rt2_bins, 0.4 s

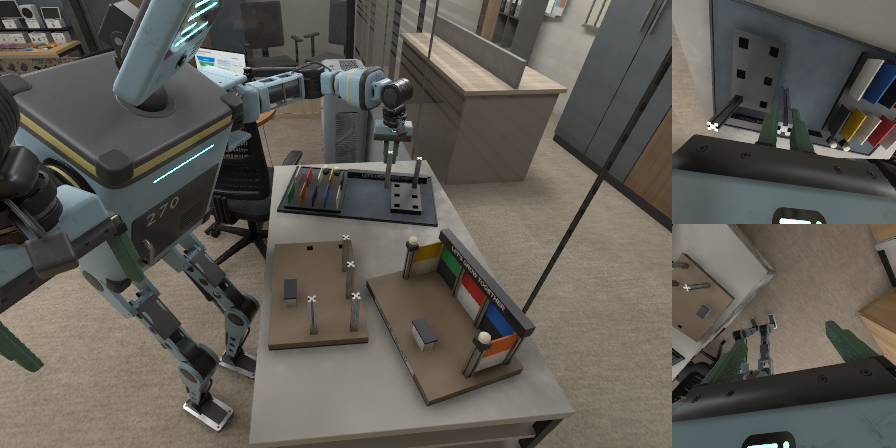R 378 -353 394, 0 1 -100, 0 -100 -1, 110. L 460 522 157, 0 0 -100, -95 -32 -1, 16. Base. Camera 710 -450 699, -32 71 -63, 91 41 1

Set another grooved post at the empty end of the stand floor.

0 128 128 128 128 128 128 0 106 58 134 128 129 138 255 128 128 128
